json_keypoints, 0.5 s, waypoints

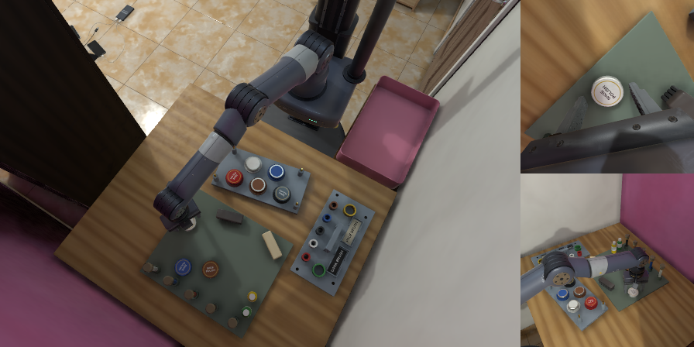R 725 -141 36, 1 0 -100, -87 50 -1, 72. Base. Camera 824 168 1116, -31 -14 -94, -44 90 1
{"arm": {"points": [724.0, -140.7, 155.7, 764.9, -163.6, 36.0, 684.9, -117.7, 35.4]}, "base": [0.0, 0.0, 0.000]}

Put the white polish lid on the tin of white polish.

{"arm": {"points": [724.0, -141.2, 141.8, 765.1, -163.9, 22.1, 684.9, -118.4, 21.4]}, "base": [-0.1, -0.1, 0.000]}
